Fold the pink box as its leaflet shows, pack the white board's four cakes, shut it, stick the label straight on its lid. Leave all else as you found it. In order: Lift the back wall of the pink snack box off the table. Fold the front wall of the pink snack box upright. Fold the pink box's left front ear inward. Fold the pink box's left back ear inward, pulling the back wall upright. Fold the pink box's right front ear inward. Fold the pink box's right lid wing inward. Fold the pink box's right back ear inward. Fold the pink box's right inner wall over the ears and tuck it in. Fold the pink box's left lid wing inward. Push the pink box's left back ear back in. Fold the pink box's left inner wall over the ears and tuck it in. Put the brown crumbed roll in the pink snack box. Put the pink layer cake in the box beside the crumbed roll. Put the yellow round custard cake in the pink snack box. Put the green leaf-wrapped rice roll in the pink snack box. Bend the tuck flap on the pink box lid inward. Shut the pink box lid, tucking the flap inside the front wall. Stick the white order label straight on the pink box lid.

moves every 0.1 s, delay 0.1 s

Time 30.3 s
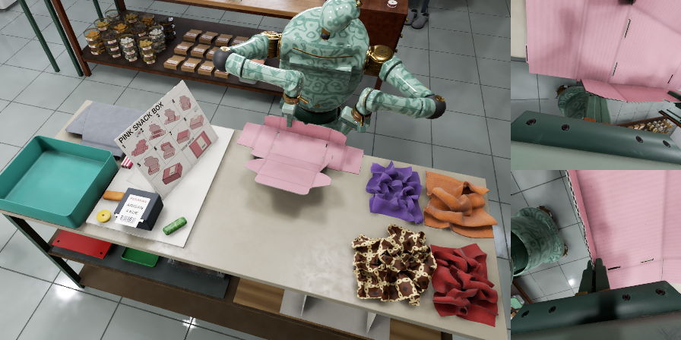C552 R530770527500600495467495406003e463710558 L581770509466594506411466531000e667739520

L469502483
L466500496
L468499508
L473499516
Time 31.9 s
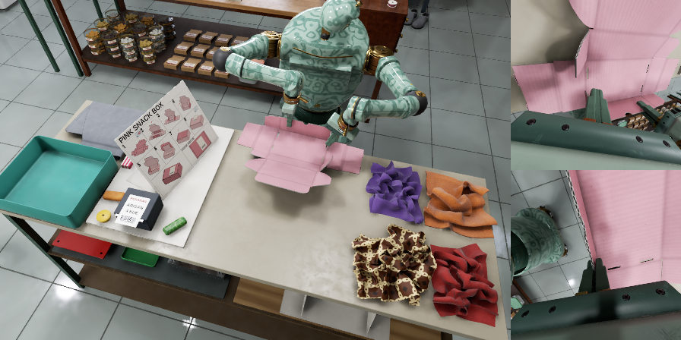C552 R530770527500600494468495405003e463711558 L565755482470594520423465553000e637723510

L507499469503510500500
L503499487
L501500498499501499500
hold
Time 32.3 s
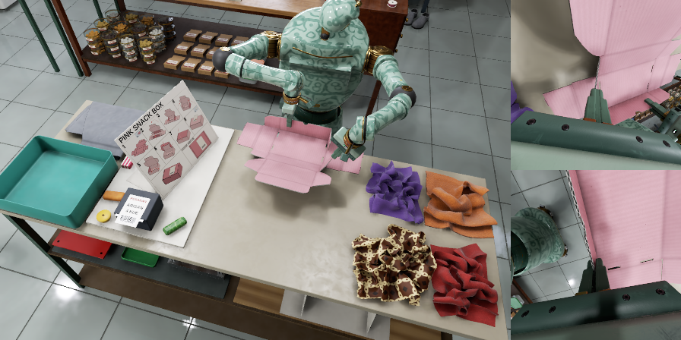C552 R530770527500600494468495405003e463711558 L567755472473592527430461560000e629719510

hold
L499503501500500500540
L498507502501500500540
L496512503503500499540
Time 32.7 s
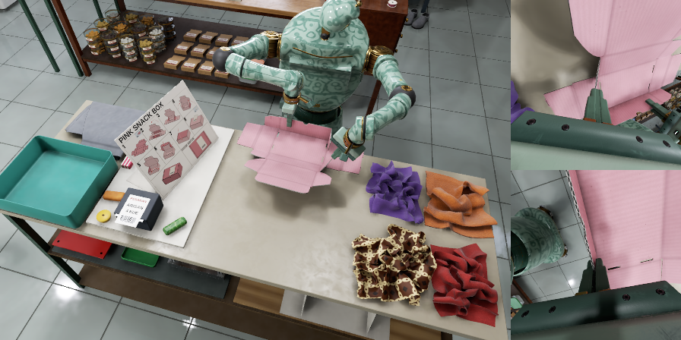C552 R530770527500600494468495405003e463711558 L567755472473593527430462560000e629719510

L494516504505500498520
L493520505507500497500
L492524506509500496500
L492525505510500496500
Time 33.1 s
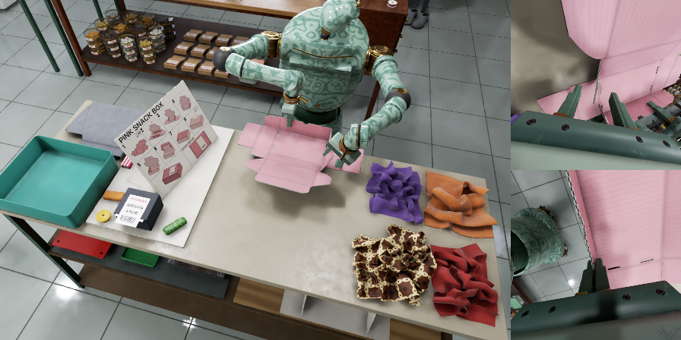C552 R530770527500600494468495405003e463711558 L564762473476591533429460558050e624723509

L493523505510500497500
L496514503507500498500
L499504501
L500500501
